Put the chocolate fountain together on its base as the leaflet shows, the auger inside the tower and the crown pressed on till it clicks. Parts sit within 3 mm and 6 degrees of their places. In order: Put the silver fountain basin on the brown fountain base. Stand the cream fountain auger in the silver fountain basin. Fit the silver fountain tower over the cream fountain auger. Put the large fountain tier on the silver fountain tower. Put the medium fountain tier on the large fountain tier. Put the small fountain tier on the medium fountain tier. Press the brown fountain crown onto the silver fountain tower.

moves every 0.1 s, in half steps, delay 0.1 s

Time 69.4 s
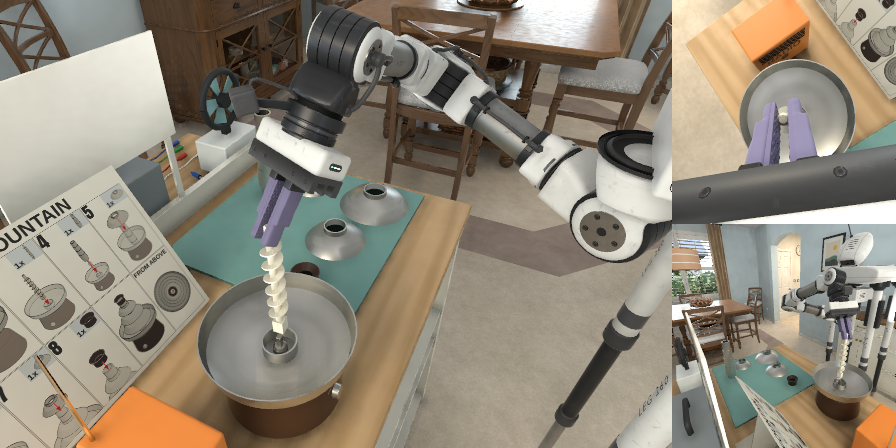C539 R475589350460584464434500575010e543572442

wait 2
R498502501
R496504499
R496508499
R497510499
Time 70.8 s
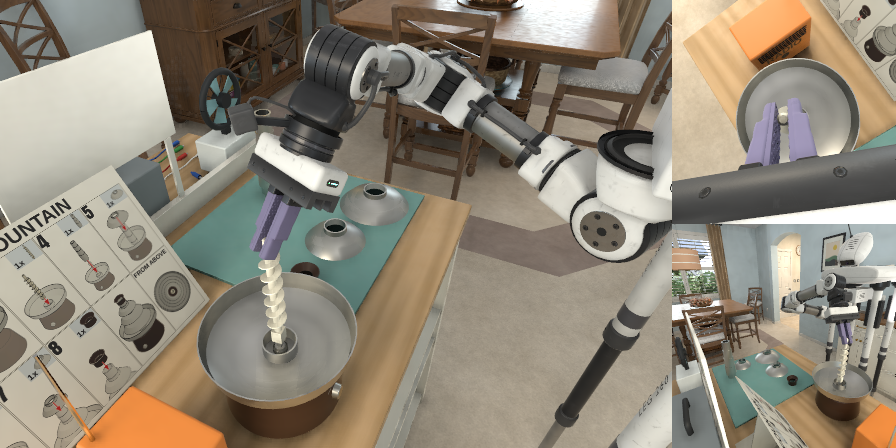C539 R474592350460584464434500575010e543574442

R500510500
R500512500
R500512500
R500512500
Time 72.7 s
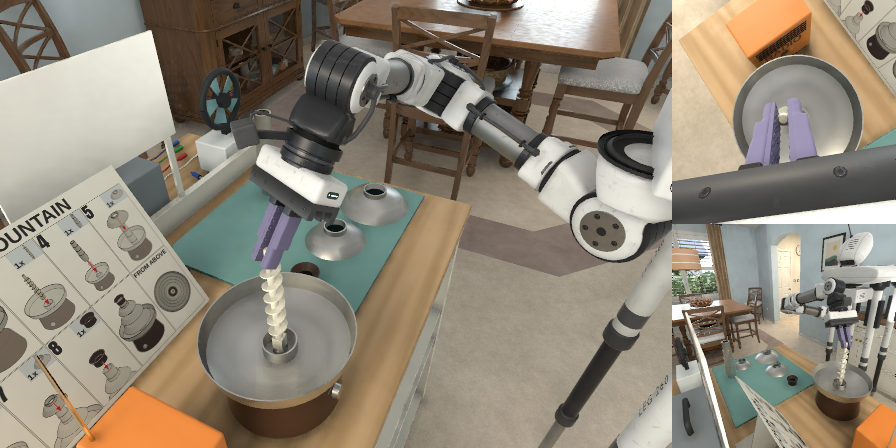C539 R475596350460584464434500575010e543576443

hold
hold
hold
hold
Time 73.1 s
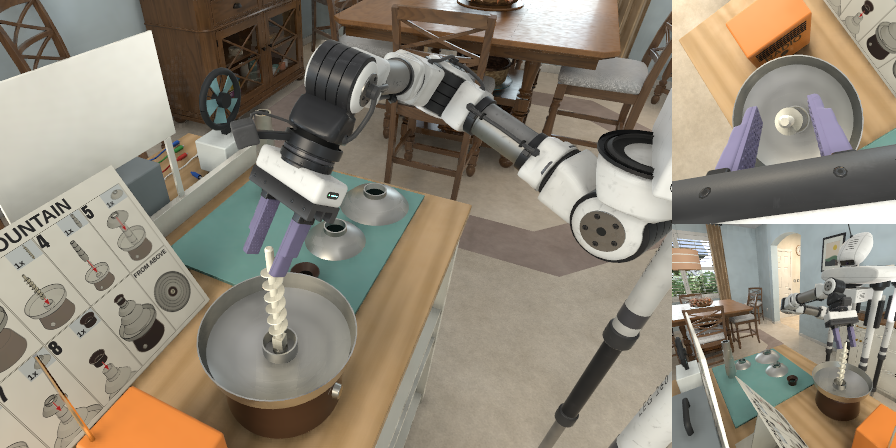C539 R475596350460584464434500575045e543576443

hold
hold
hold
hold
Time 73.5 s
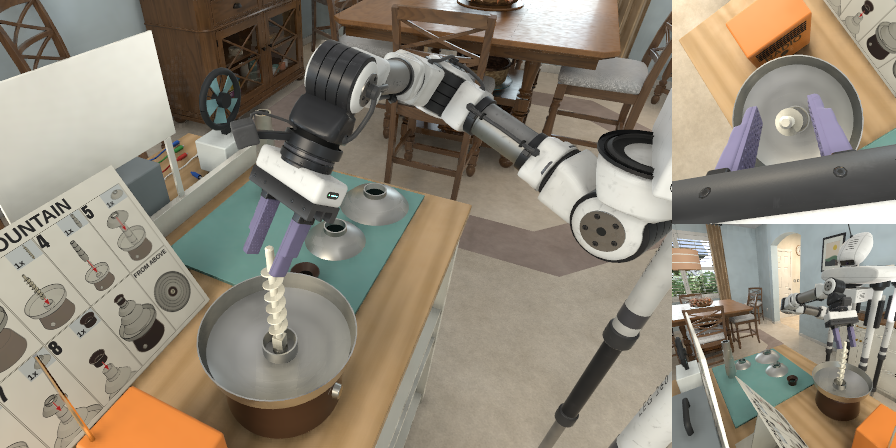C539 R475596350460584464434500575045e543576443

hold
hold
hold
R510480509
R519460519
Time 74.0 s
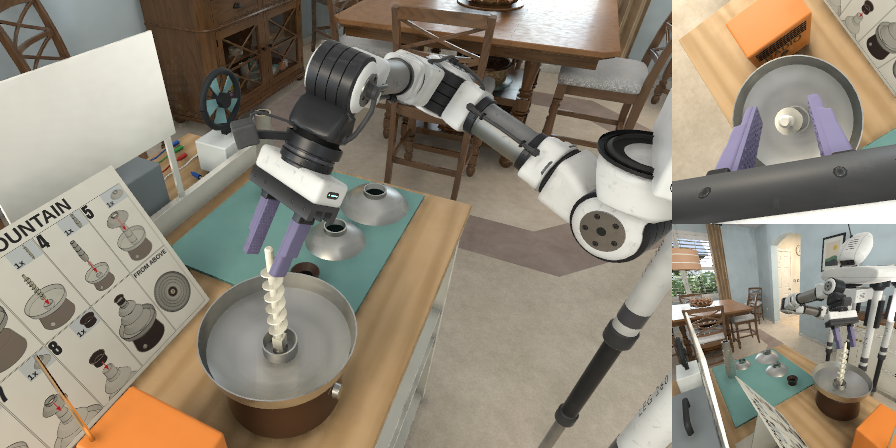C539 R475596350460584464434500575045e543576443

R521452531500502500500
R517460543500506500500
R503472571500516500500
R493482596500526500500
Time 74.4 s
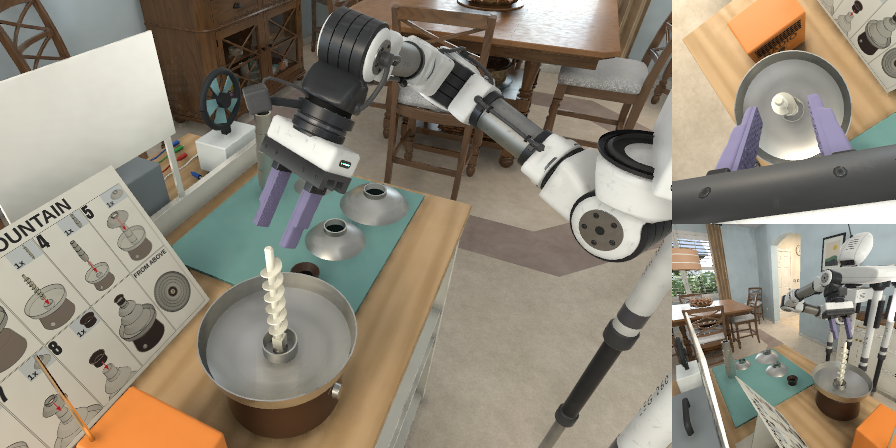C539 R478588356459584465435500576045e548573445

R486492613500532500500
R481496618500534500500
R480500619500534500500
R479504617499534498500
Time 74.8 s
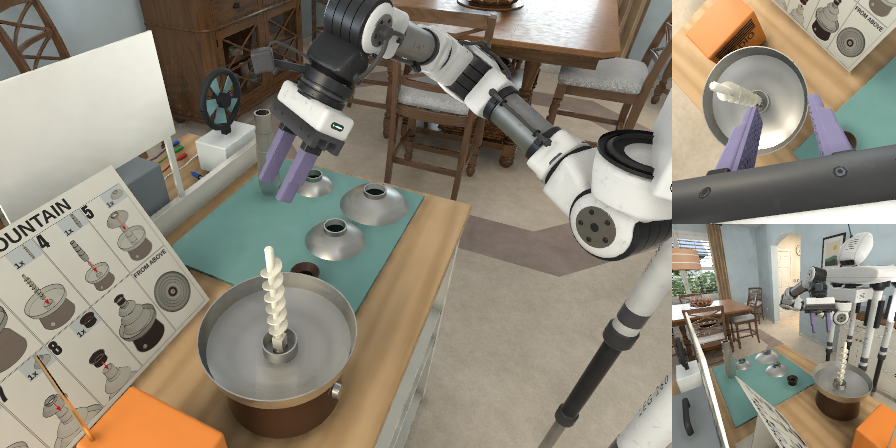C539 R476586377453584474452500588045e559573453

R479506617502534499500
R477508618502534499522e537504517
R477508618500536500500e532506514
R477510618500536500500e527506512
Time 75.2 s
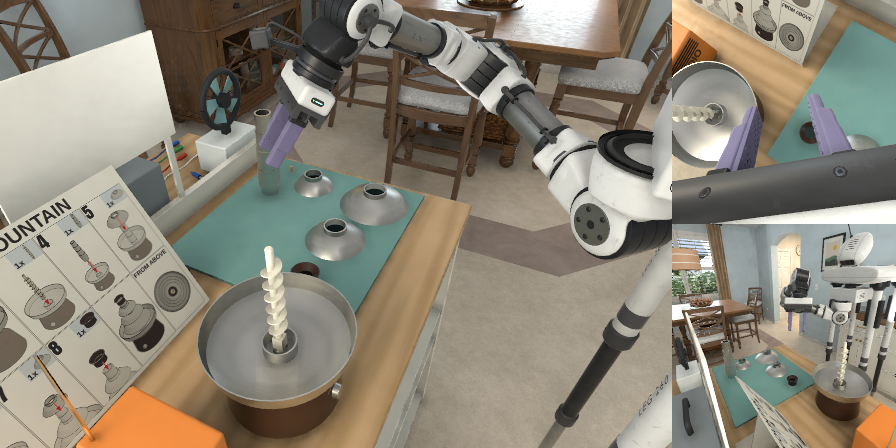C539 R471587401448584486474500597045e568574457

R479510617500536500500
R479512617500534500500
R479512617500534500500
R477514618502534499500
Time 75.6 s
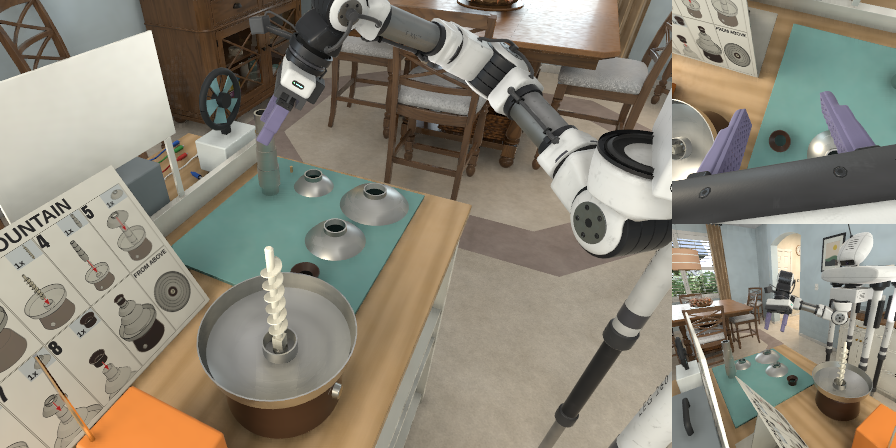C539 R467589425447585498499501600067e573575459

R476514616503536501500
R478516615501536502500
R478518615500534500500
R478520615500534500500
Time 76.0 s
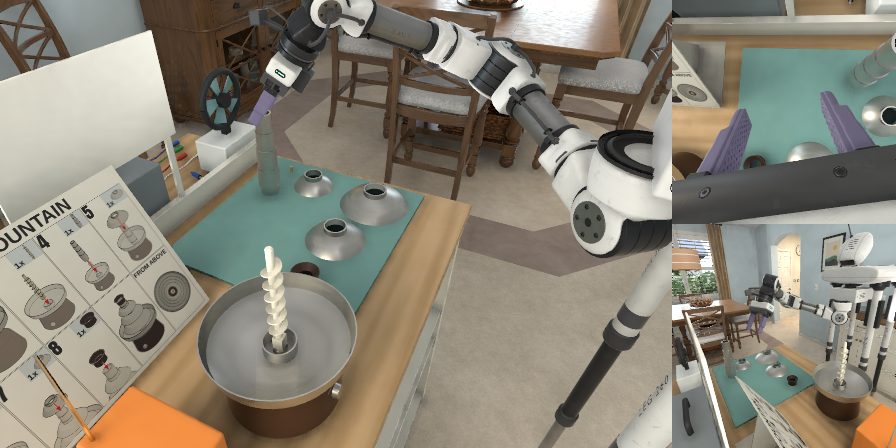C539 R462592449448585512523501597067e575575460

R478524613502534499500
R479526613502534499500
R478530609501534502500
R480534602501532502500
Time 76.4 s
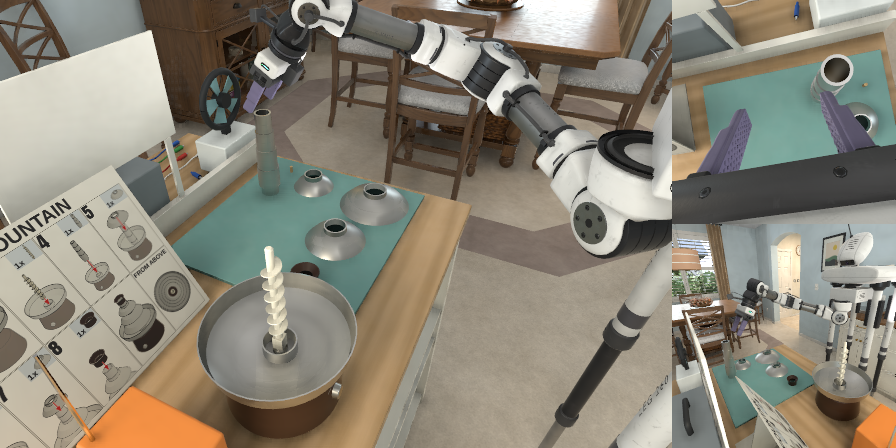C539 R458597473453585524546500589067e571576459

R484540577500524500500
R490536550502516499500
R493524523503508501500
hold
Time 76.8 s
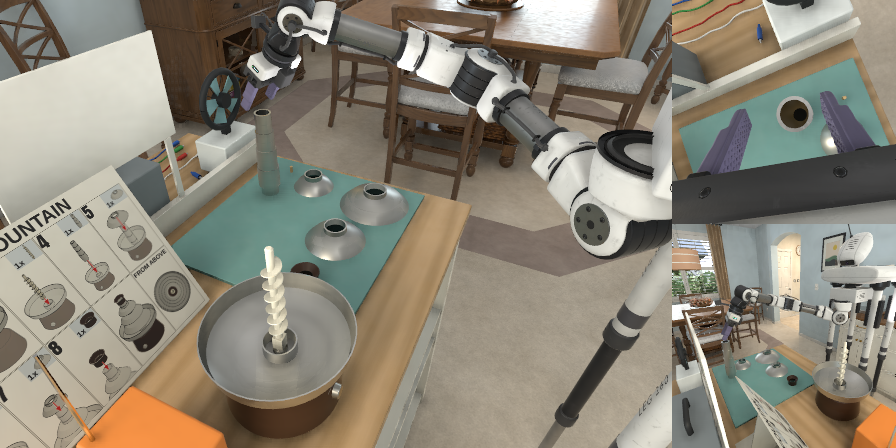C539 R455604489458585531561500580067e565578457

hold
R500498500500500500500
hold
hold
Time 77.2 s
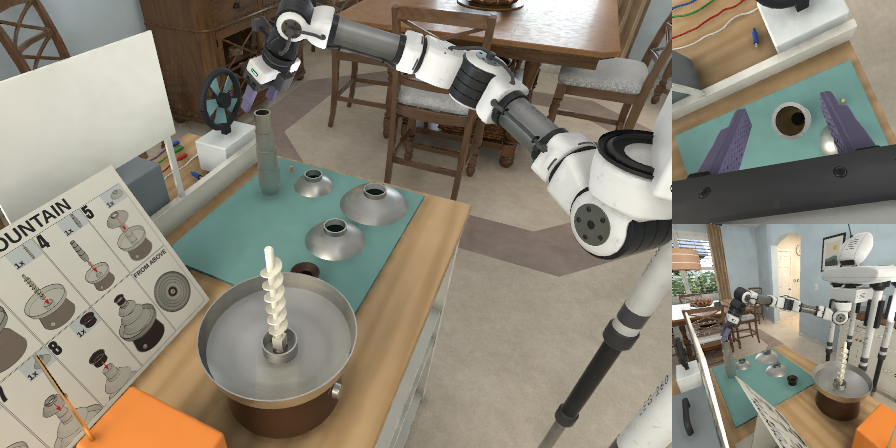C539 R455606490458585533562500579067e565579457

R500516500
R500532500
R501546502
R501548504
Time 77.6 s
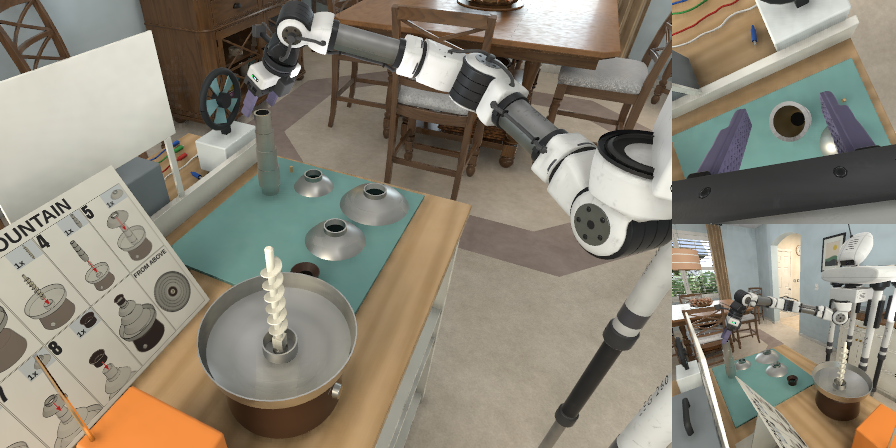C539 R455610491458585533562500579067e566580458

R501546502
R501536502
R500522500
hold
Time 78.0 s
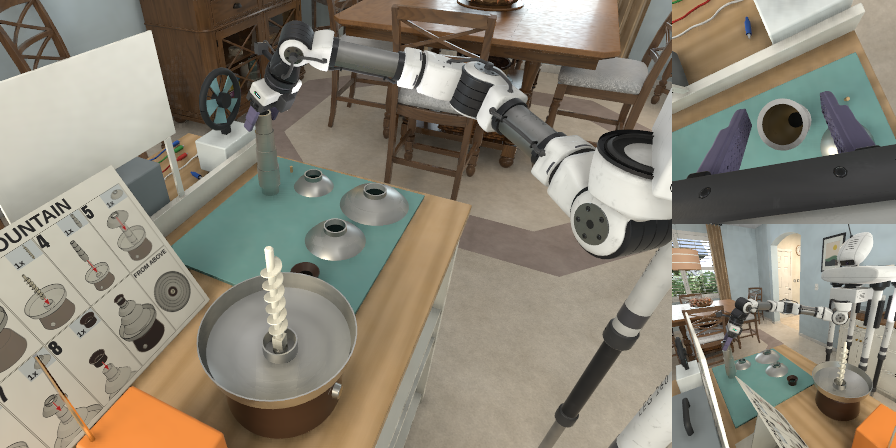C539 R455618491458585533562500579067e567584459

hold
R500498500500500500460
R500500500500500500460
R500500500500500500460
R500500500500500500466
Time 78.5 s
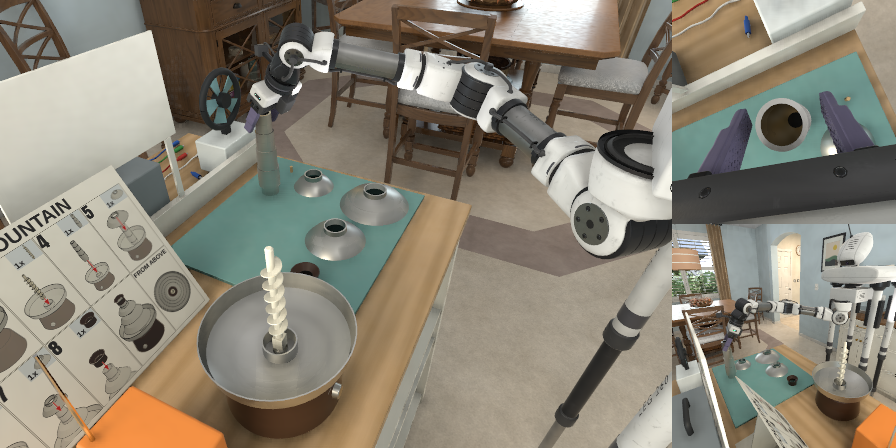C539 R455618491458585533562500579058e567585459

hold
hold
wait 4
R500476500
R502450499
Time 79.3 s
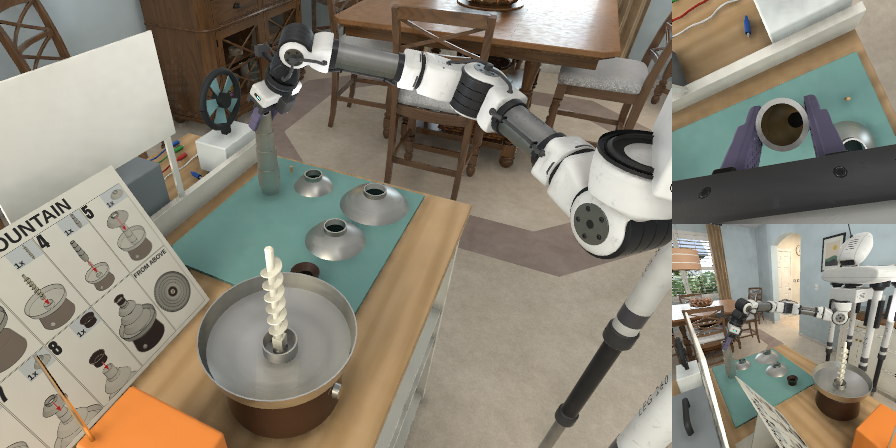C539 R455618491458585533562500579038e567585459

R501424496
R502414489e492468488
R504410467501494502500e492462490
R506410445501490502500
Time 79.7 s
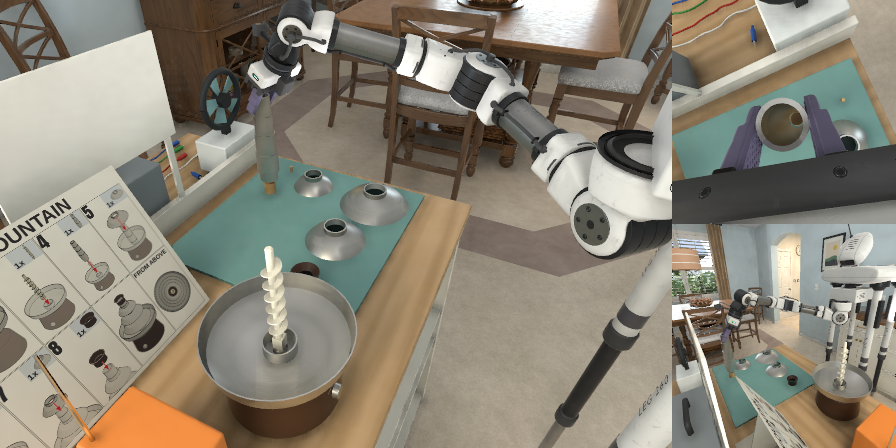C539 R455606490458585532562500579038e565579457

R510414425500486500500
R513420413500484500500
R512430407500484500500
R511434403500484500500
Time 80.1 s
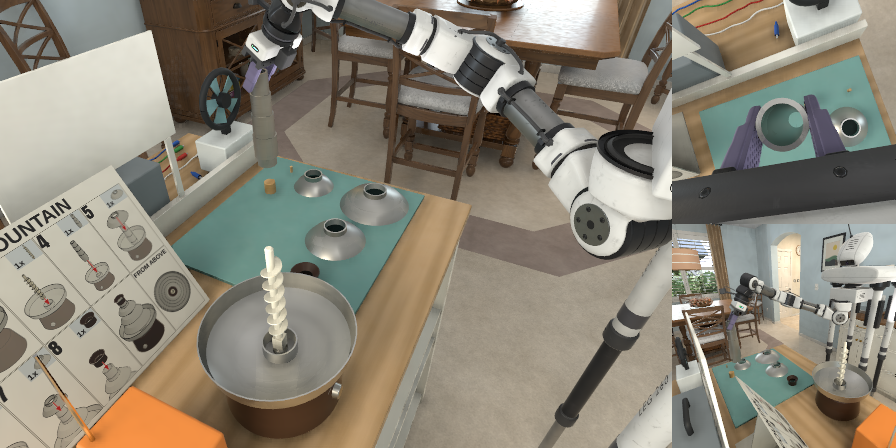C539 R457589476455585529554500584038e567571456

R512438401500482500500
R512440399500482500500
R514442398500482500500
R513444396500482500500
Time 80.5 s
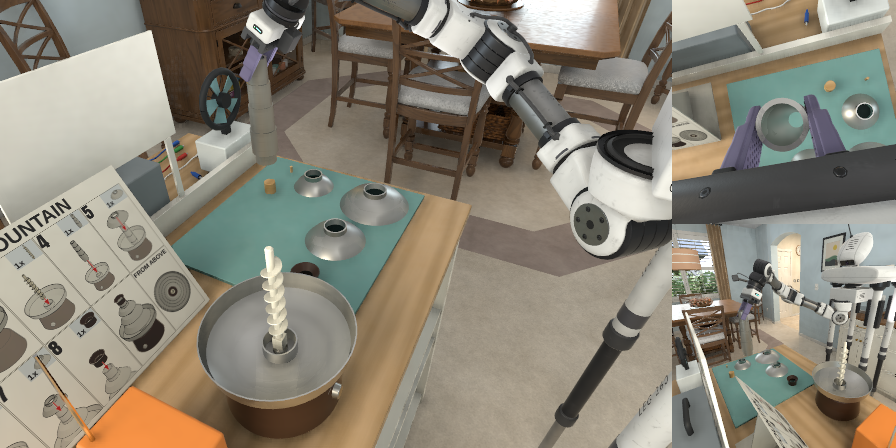C539 R459576457452585523544500590038e568564453

R512446394501480502500e488480485
R514448394500480500500e472498486
R515450396500482500500e469496483
R512452394500482500500
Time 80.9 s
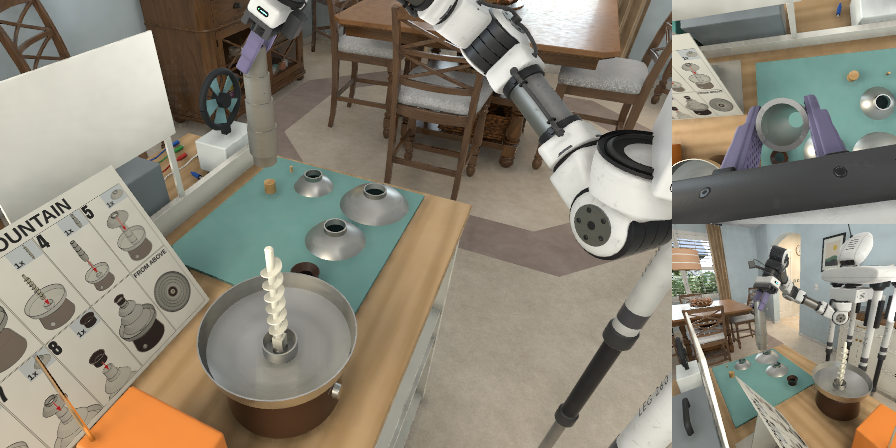C539 R462565435450585517532500595038e565560450

R514452394500480500500
R515454391500480500500
R516456393500482500500
R514456392501482502500
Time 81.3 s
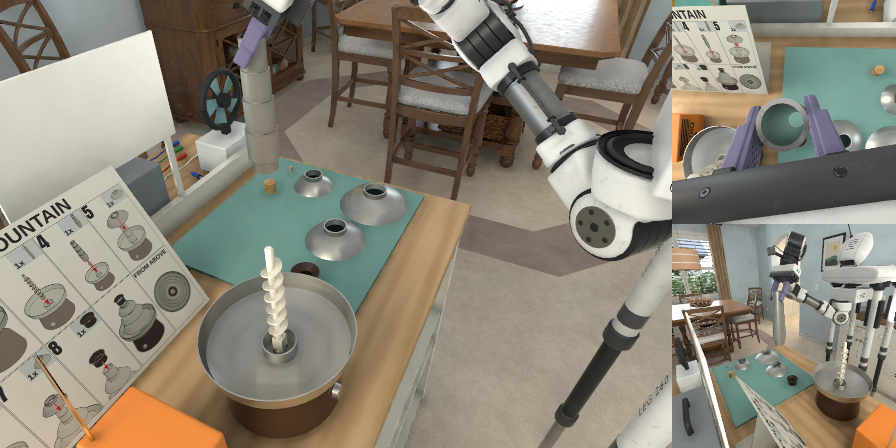C539 R465555414448585510519500598038e560555445

R515458389500480500500
R515460389500480500500
R515464391500480500500e464482457
R517466389501480502500e448498454
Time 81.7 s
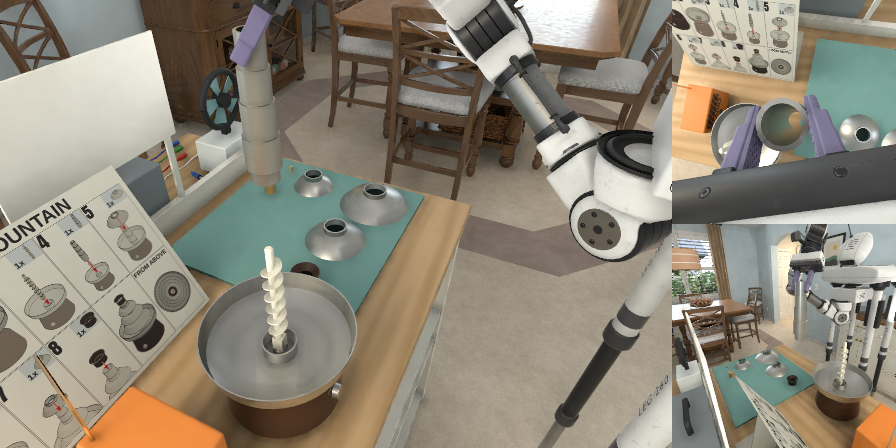C539 R467547391447585503505500600038e555549437

R517470389500480500500e447498450
R516474387498480501500
R516482387498480501500
R516492393501480502500
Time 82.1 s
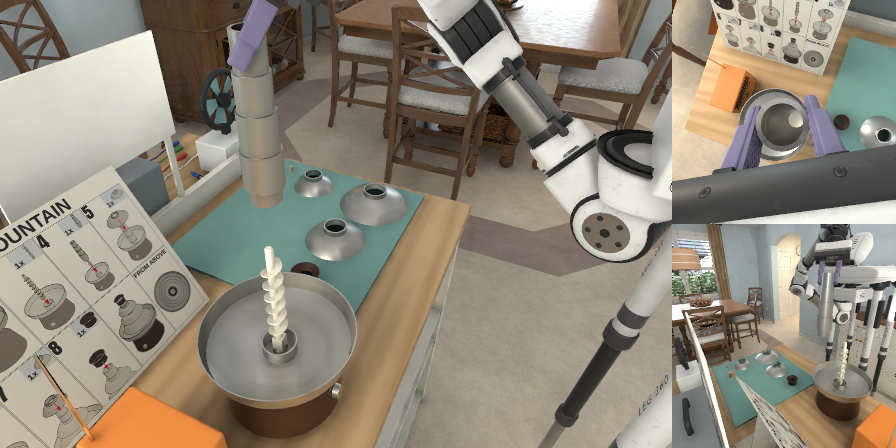C539 R471541368447585495491500600038e546547427

R513510420500486500500
R507524451500490500500
R504520480
hold
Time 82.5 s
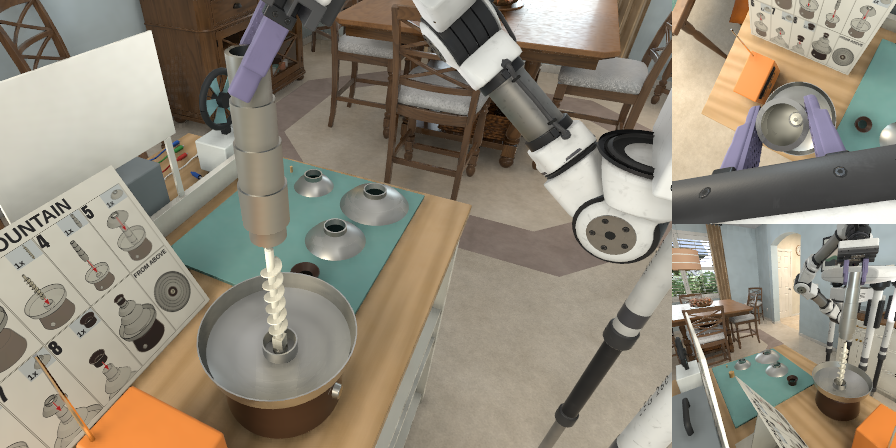C539 R473543351448585490481500598038e542545420

hold
hold
hold
R501502502
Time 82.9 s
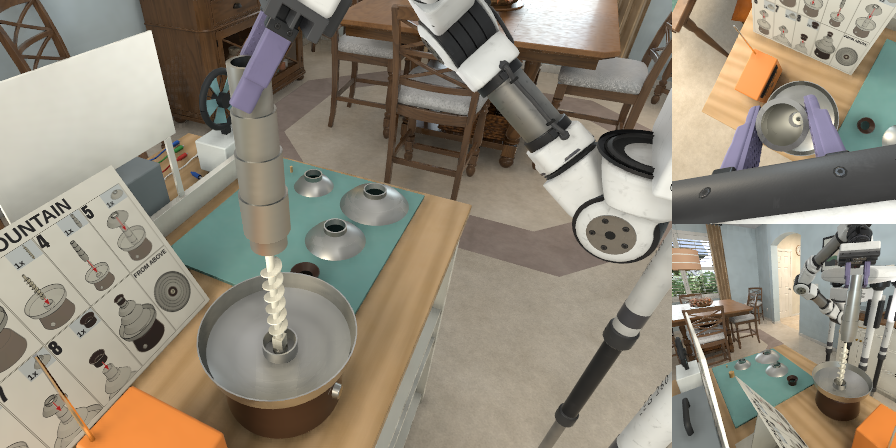C539 R473544350448585489480500598038e541546420

R501508502
R499510503
R499510504
R501510504
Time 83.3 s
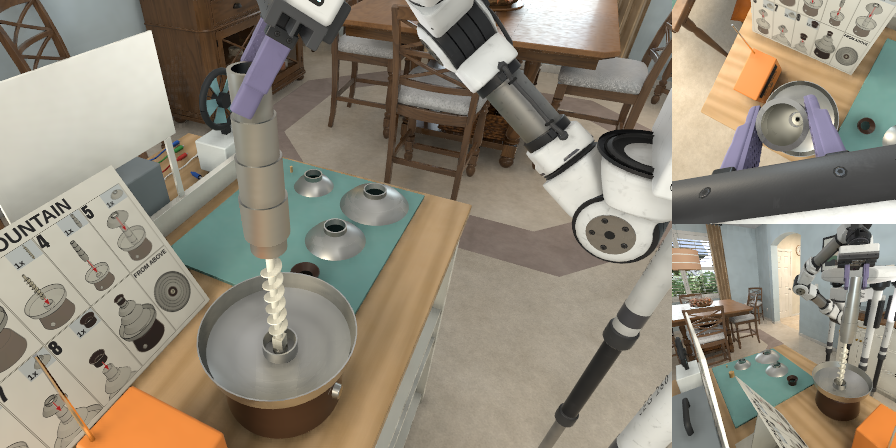C539 R473546351448585489480500598038e541547421

R501510504
R501510502
R501510502
R501510502
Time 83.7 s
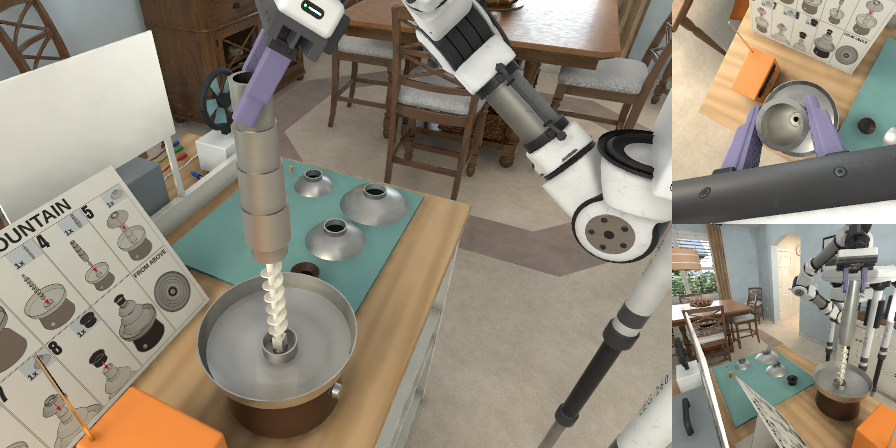C539 R473548351448585489480500598038e541548422

R501510502
R500510500
R500510500
R500510500
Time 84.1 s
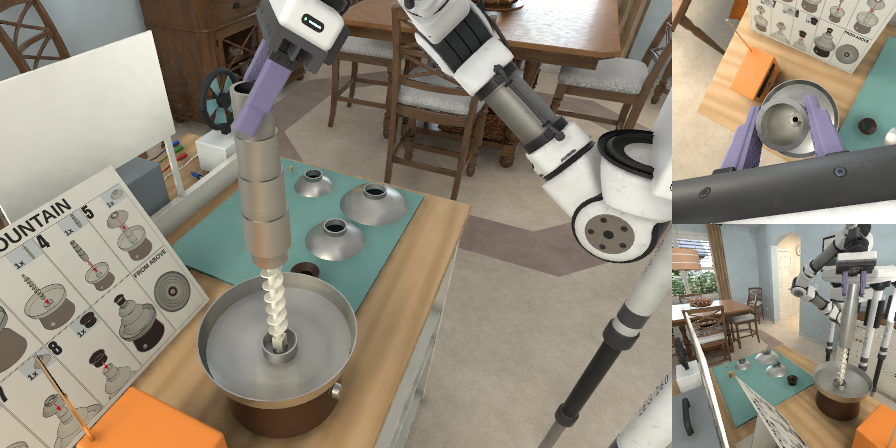C539 R473550352448585489480500598038e541549424

R502510499
R502510499e494510502
R502510499
R500510500
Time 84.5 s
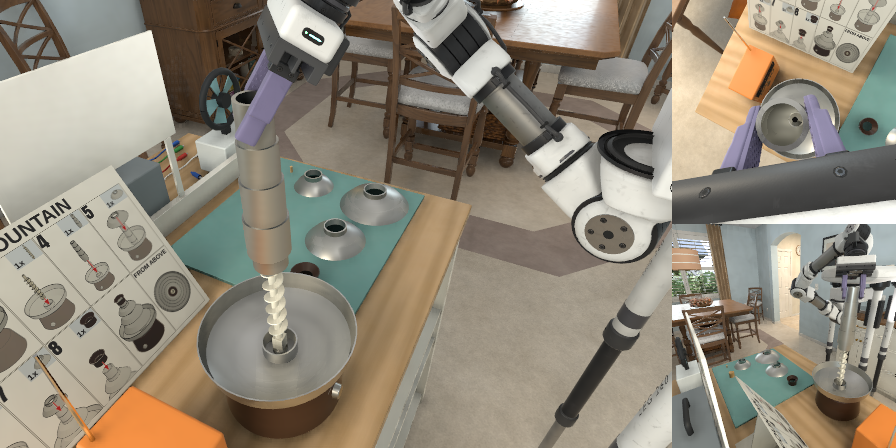C539 R473553352448585489480500598038e541550425

R500510500
R500510500
R499510498
R499510498
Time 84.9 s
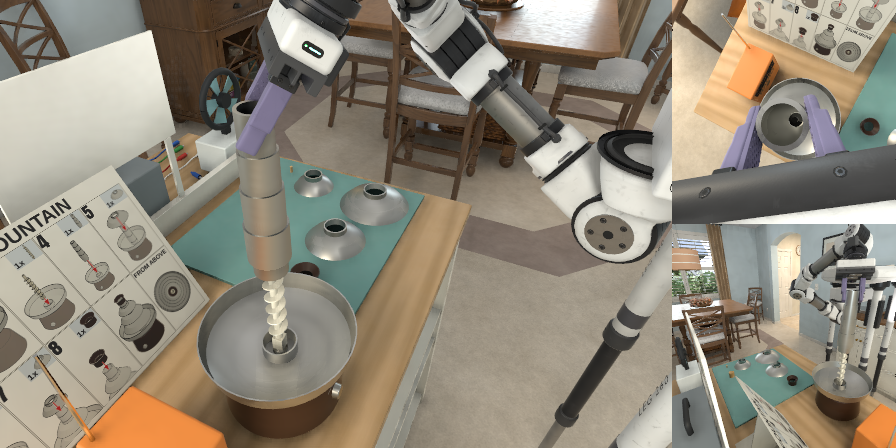C539 R473555352448585489480500598038e540552425

hold
hold
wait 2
R502502499
R502520499
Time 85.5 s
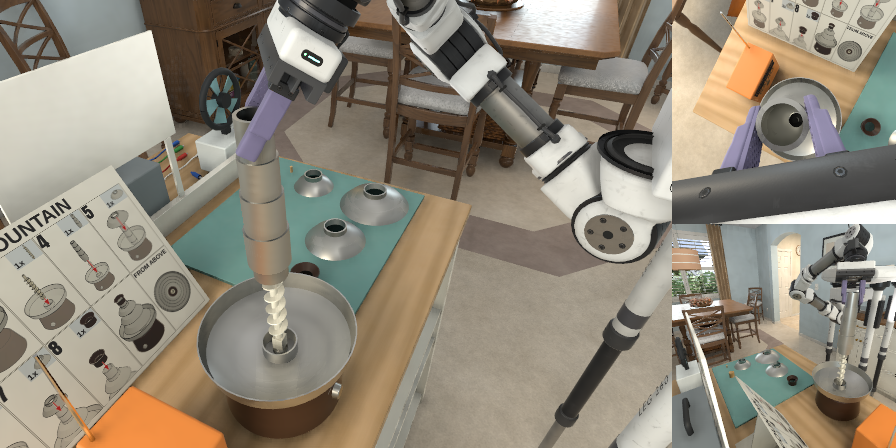C539 R473557351448585489480500598038e540553426

R501540502
R501556502
R500560500
R501564497
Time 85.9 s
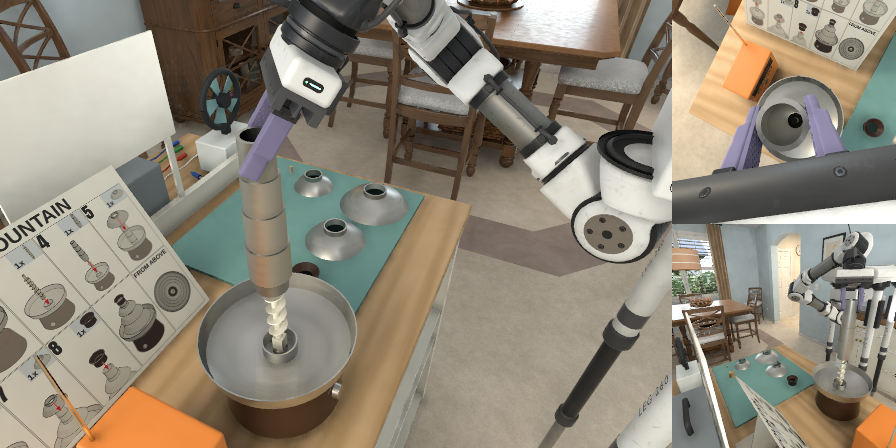C539 R473564351448585489480500598038e540556429

R502562499
R503556501e494530515
R502546499
R501528497
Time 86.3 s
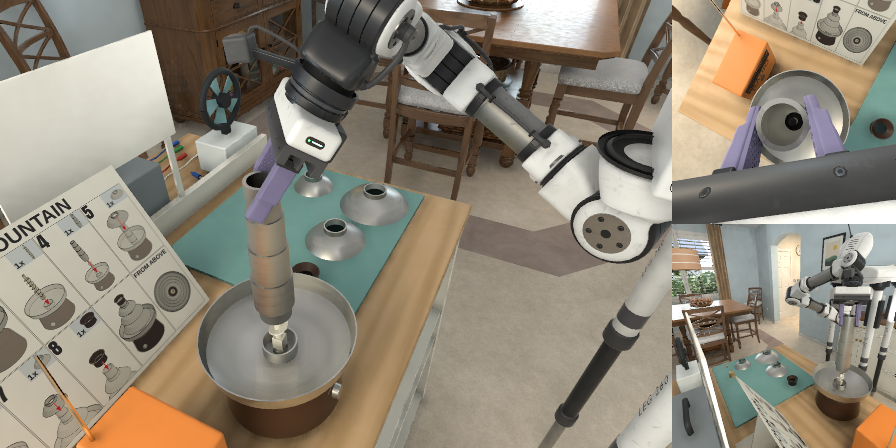C539 R473577351448585489480500598038e539562432

hold
hold
hold
hold
R501502502
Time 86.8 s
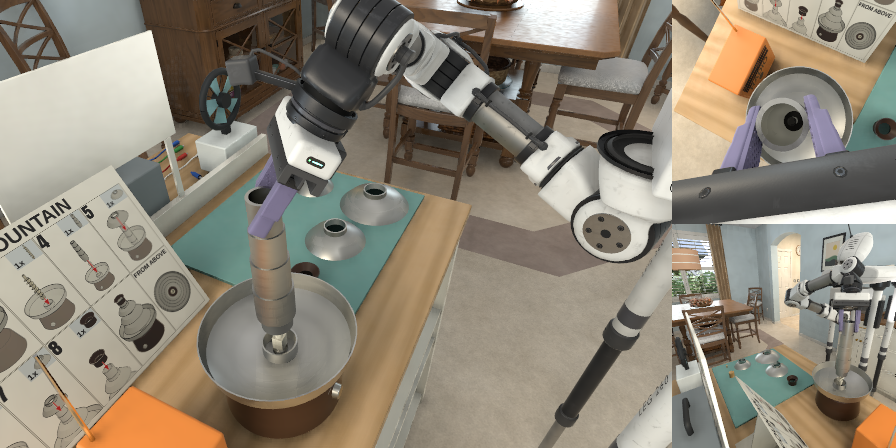C539 R473581351448585489480501598038e539564433

R503508501
R503512501
R500510500
R500510500
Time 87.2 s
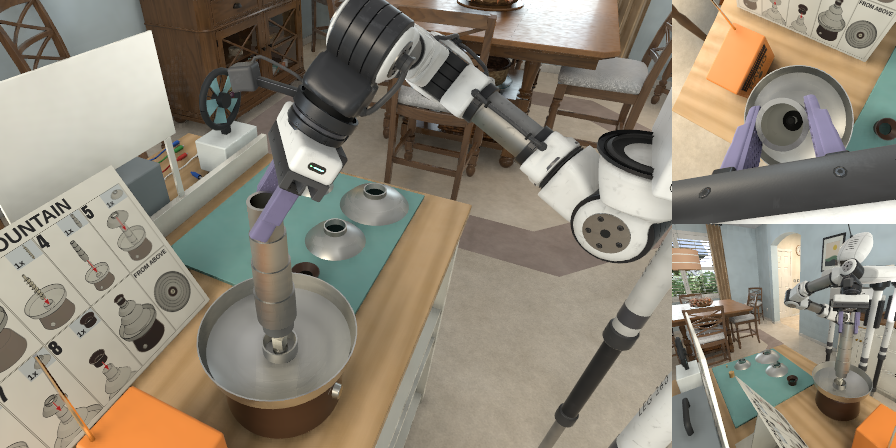C539 R473582351448585489480500598038e539565434

R500510500
R503510501
R503510501
R500510500
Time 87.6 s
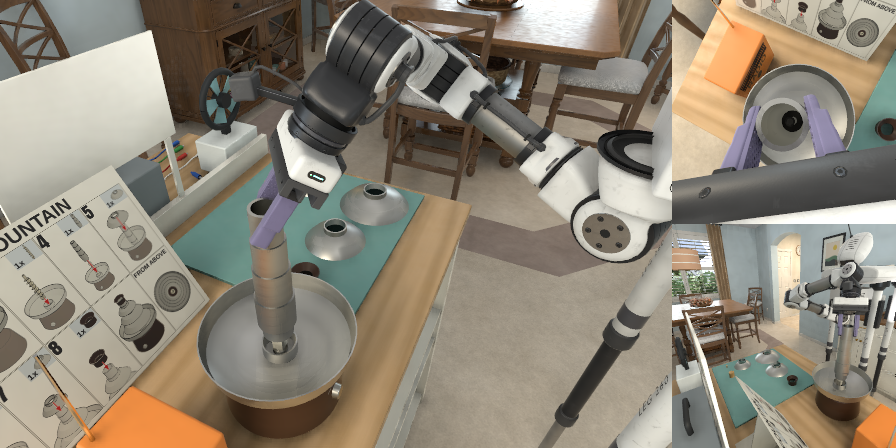C539 R474585351448585489480501598038e539566434

R500510500
R500510500
R501510502
R500510500
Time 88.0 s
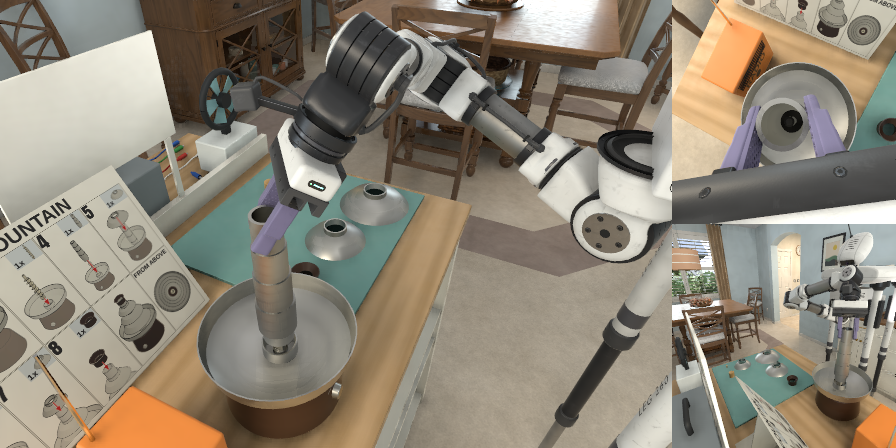C539 R473587351448585489480501598038e539567435

R502510499
R502510499
R500510500
R500508500
